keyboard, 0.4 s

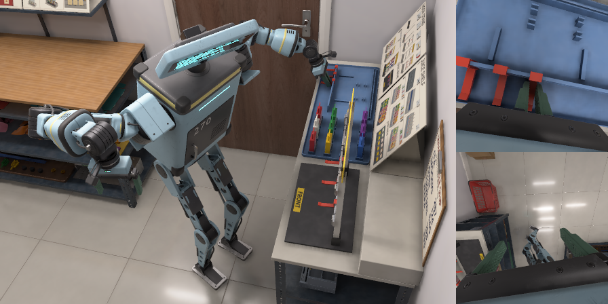R -421 1013 898, -1 100 0, -99 -1 10, 110. L 357 1422 1870, 43 89 -13, -29 0 -96, 13. Base. Camera 1448, -7 70 71, 100 10 0

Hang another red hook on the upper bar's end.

L> r36 s6 x13
